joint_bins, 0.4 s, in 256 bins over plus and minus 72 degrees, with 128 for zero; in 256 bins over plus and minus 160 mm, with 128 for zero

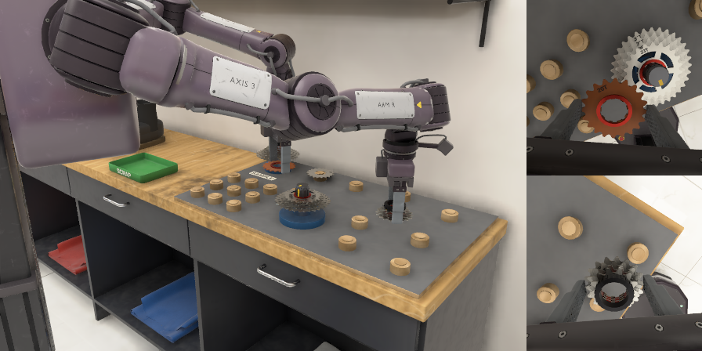R joints 66 0 -22 22 -78 -69 -60, 644 -116 912, 0 0 -100, -55 -84 0, 73. L joints 94 37 -111 84 -72 5 130, 538 214 932, 0 0 -100, -13 -99 0, 81. Torso joints 794. Base. Camera -7 -857 1355, 39 85 -36, 90 -43 -2

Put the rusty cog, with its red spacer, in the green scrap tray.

128 128 128 128 128 128 128 147 133 156 121 145 131 124 114 165 126 128 128 128
